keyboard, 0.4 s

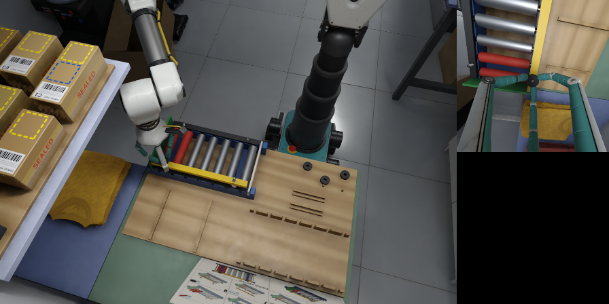R -209 869 464, 0 100 0, -59 0 -81, 23, tips 0 -18 198, 15 10 199, -14 10 198. Base. Camera 1765, -1 87 49, 100 2 0

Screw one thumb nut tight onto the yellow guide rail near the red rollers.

> f1 e50 x15 middle -1 -1 0
